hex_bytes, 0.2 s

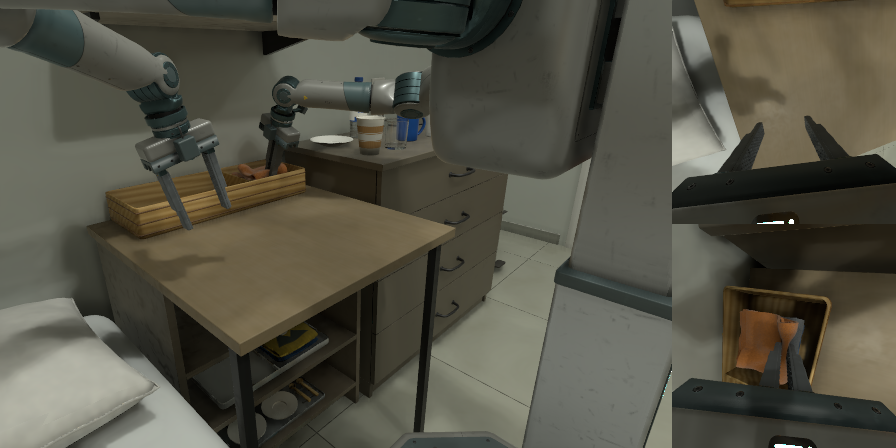R -202 323 1260, -27 93 26, 67 38 -64, 11. L -255 278 772, 18 97 18, 71 -26 66, 75. Base. Camera 1160, 0 37 93, 100 1 0

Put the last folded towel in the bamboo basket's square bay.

8068068008037F3807EE5800800800800800800691800800800
